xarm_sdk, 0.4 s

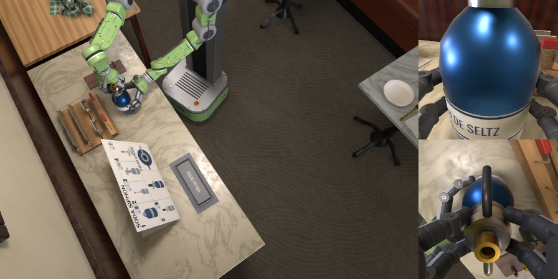R 600 33 1010, 0 0 -100, 66 -75 -1, 30, tips 19 -23 145, 18 23 145, -18 21 145, -18 -22 145. L 595 35 887, 97 -16 -17, -16 -99 0, 82, tips 18 49 147, 18 -49 147, -18 -49 147, -18 50 147. Base. Camera 872 798 2180, -27 -20 -94, -60 80 0
right.set_servo_cartesian([600.5, 32.7, 1009.9, -179.7, -0.1, 41.1])
right.set_gripper_position(201)
right.move_thumb(19.4, -23.0, 145.1)
right.move_index(18.4, 22.7, 145.3)
right.move_middle(-18.4, 21.3, 144.9)
right.move_ring(-18.4, -22.2, 145.0)
left.set_servo_cartesian([595.4, 35.2, 887.3, 179.6, -80.3, -8.8])
left.set_gripper_position(555)
left.move_thumb(18.3, 49.5, 146.8)
left.move_index(18.4, -48.8, 146.6)
left.move_middle(-18.4, -48.5, 146.7)
left.move_ring(-18.4, 49.5, 146.6)
base.move(0.0, 0.0, 0.0)

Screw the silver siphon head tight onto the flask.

right.set_servo_cartesian([598.8, 33.3, 1009.7, -179.7, 0.0, -7.4])
right.set_gripper_position(99)
right.move_thumb(18.2, 5.9, 131.1)
right.move_index(18.4, -20.3, 121.2)
right.move_middle(-18.4, -18.7, 122.9)
right.move_ring(-18.4, 18.9, 121.9)
left.set_servo_cartesian([595.4, 35.4, 887.2, 179.7, -80.3, -8.9])
left.set_gripper_position(453)
left.move_thumb(18.4, 29.4, 145.7)
left.move_index(17.4, -12.9, 140.6)
left.move_middle(-18.4, -13.1, 140.7)
left.move_ring(-19.4, 11.5, 140.6)
base.move(-0.1, 0.0, 0.0)
